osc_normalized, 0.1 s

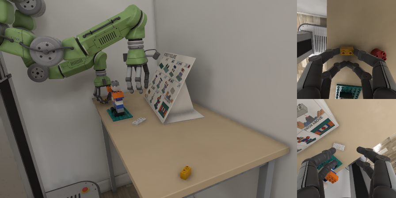R 434 -235 171, -1 1 -100, -64 -77 0, 50, tips 18 -33 146, 18 33 146, -18 33 146, -18 -33 146. L 350 171 21, 0 0 -100, 99 13 0, 26, tips 18 22 146, 18 -21 146, -18 -5 146, -18 5 146. Base. Camera 199 -948 363, 34 89 -31, 92 -38 -8

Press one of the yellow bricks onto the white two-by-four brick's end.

[0.035, -0.140, -0.026, 0.000, 0.000, 0.000, 0.20, 0.000, 0.000, 0.000, 0.000, 0.000, 0.000, 0.000, 0.000, 0.000, 0.000, 0.000, 0.000, 0.000, 0.000, 0.000, 0.000, 0.000, 0.000, 0.84, 0.000, -0.023, -0.017, 0.000, 0.023, -0.033, 0.000, 0.020, -0.032, 0.000, -0.019, -0.026, 0.000, 0.000, 0.000]
